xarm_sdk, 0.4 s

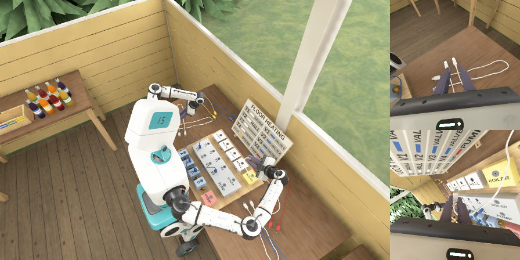R 536 -117 184, -4 85 -52, -65 -42 -63, 15. L 334 458 101, -56 31 -77, 49 87 0, 30. Base. Camera 28 -599 1383, 22 56 -80, 88 -46 -8
right.set_servo_cartesian([535.7, -116.5, 183.9, -129.6, 35.2, -22.5])
right.set_gripper_position(98)
left.set_servo_cartesian([334.3, 457.8, 101.4, 179.9, -40.0, 151.0])
left.set_gripper_position(198)
base.move(0.0, 0.0, 0.0)

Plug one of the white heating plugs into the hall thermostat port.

right.set_servo_cartesian([535.9, -77.9, 159.6, -148.1, 61.7, -53.4])
right.set_gripper_position(0)
left.set_servo_cartesian([334.3, 457.9, 101.4, 179.9, -40.0, 151.0])
base.move(0.1, 0.0, 0.0)
